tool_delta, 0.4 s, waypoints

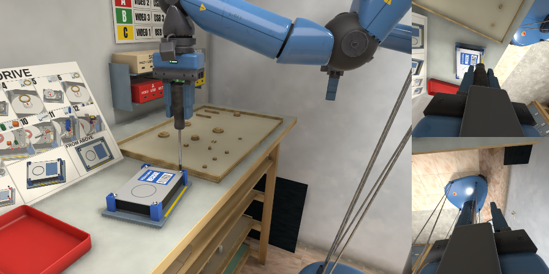R 431 209 967, -1 100 0, 39 0 92, 45. L -54 171 597, 0 100 0, 95 0 -31, 30. Base. Camera 360, 1 36 93, 100 -2 0

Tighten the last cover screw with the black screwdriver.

R500500500 L500500500500500392470 B500500500
